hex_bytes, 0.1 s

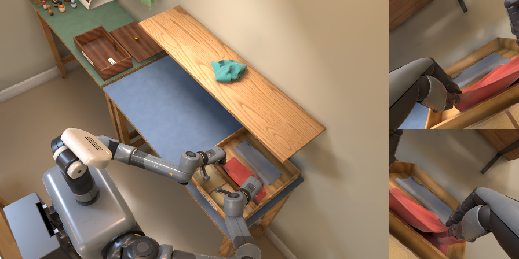R 308 1310 613, 26 93 27, 63 -37 68, 0, tips 13 39 124, 24 48 124, 6 53 125, -13 47 121. L 190 1321 736, 36 92 13, -70 36 -61, 0, tips 15 -43 122, 24 -50 125, 6 -51 126, -13 -48 121. Base. Camera 2259, 4 82 57, 100 -5 0

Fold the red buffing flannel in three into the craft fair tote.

80180C84C8467F9801FFF8008008008008008008008008008008008007F87F483F7B27F87F4FFF800800800800800800800800800800800800800800800
